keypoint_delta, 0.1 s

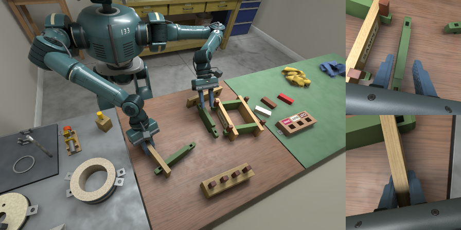R -43 603 298, 27 91 -33, -78 1 -63, 17. L 199 538 501, 20 76 -61, -95 -1 -32, 33. Base. Camera 634, 6 78 63, 100 -8 0

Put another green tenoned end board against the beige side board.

R500500499487500492513500513 L502508493501500500501500501
